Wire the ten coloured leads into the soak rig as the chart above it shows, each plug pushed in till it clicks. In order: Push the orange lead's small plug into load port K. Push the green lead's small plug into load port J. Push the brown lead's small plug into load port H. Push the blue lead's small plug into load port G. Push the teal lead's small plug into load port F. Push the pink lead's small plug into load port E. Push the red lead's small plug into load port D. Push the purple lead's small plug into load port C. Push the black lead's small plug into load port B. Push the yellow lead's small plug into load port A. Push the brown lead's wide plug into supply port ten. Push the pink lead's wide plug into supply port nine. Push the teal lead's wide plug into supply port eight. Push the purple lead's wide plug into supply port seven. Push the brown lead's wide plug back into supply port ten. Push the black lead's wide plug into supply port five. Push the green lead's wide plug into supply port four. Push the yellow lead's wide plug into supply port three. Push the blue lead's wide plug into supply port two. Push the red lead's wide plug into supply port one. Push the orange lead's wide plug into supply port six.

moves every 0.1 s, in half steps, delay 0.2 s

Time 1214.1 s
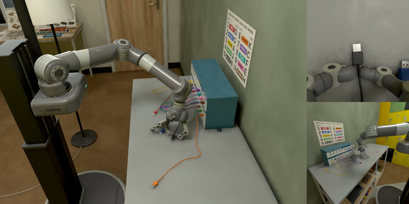C534 R519723495485597480413497550005t500485658i530624658m500513660r470621660e453623563

Rr500504496
Rr500504496
Rr500504496
hold
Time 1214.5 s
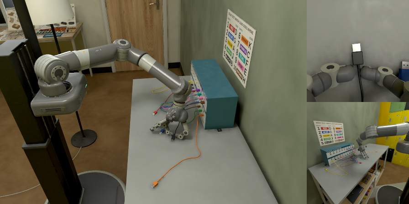C534 R519723495486597479413498550007t500484657i530624657m500514660r470624657e452624563

R500500500500498500500t500500501r500500499
R498496500502492500500r500498502
R498494500503486497500
R496492501503482497500
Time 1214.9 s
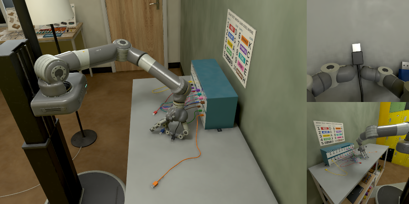C534 R519723495486597478413498549007t500484657i530624657m500514660r470627655e452624564

R496494501504484499500
R498498500502490500500
hold
R500500500
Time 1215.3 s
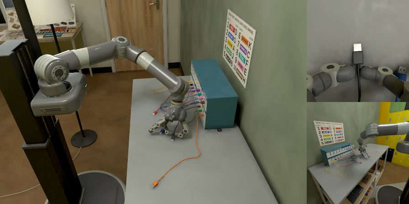C534 R518722496490597480407498537007t500484658i530624657m500514660r470625656e451620565

Rt500504500m500496500
Rt500505500m500495500
Rt500505500m500495500
Rt500505500m500495500
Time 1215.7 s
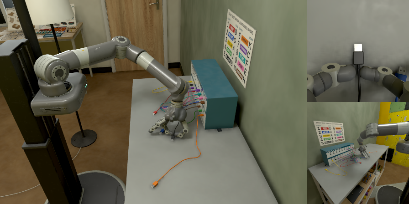C534 R518722496490597480407498537004t500485658i530624657m500512660r470625656e451620565

Rt500505499m500494499
Rt500505499m500494499
Rt500504497i500499501m500493496r500499501
Rt500510493i500494505m500485490r500493506
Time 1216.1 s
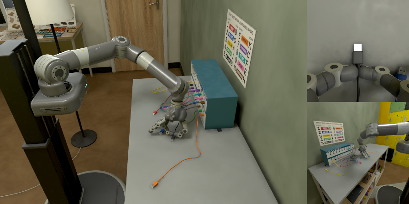C534 R518722496490597480407498537000t500488659i530624657m500510662r470625656e451620565

Rt500511492i500493506m500483489
R500498500t500508495i500492506m500488493r500492506
R500494500t500505497i500492506m500492496r500492506
R500490500t500504497i500492506m500493496r500492506
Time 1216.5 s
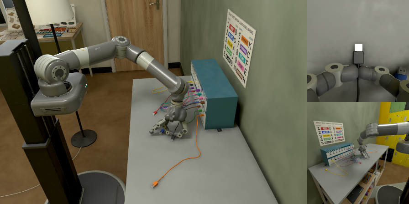C534 R518722496490597480407498537000t500489659i530619662m500509661r470619662e451620565

R500486498i500494504r500493505
R500484498t500505497m500492496
R500482500i500498501
R500480502i500499501
